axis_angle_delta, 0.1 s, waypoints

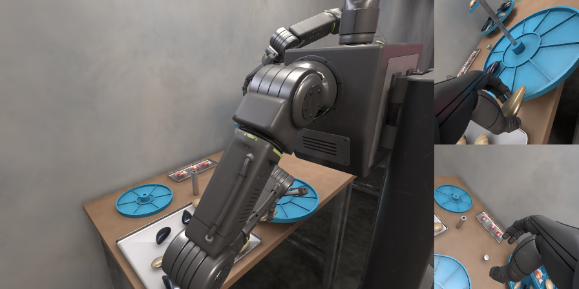R 413 -119 413, 0 0 -100, 98 17 0, 49, tips 13 9 104, 20 70 105, 5 70 105, -8 34 55, -18 33 50. L 226 39 83, 0 0 -100, -84 55 0, 31, tips 13 -17 104, 20 -60 105, 5 -61 105, -8 -34 52, -18 -33 47. Base. Camera -157 557 566, 71 -61 -35, -66 -75 -5

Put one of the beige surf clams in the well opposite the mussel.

right position: 0.0 0.1 0.0; rotation: -0.09 -0.09 -0.99 0.2; gripper: 4.9; thumb: -0.1 0.1 0.0; index: 0.0 0.0 0.0; middle: 0.0 0.0 0.0; ring: 0.0 0.0 0.0; little: 0.0 0.0 0.0
left position: -1.8 -7.2 0.0; rotation: 0.01 0.01 -1.00 3.7; gripper: 1.7; thumb: 0.0 -0.4 -0.1; index: 0.0 0.2 0.0; middle: 0.0 0.2 -0.1; ring: 0.0 0.0 0.1; little: 0.1 0.0 0.1
base: 0.0 0.0 0.0
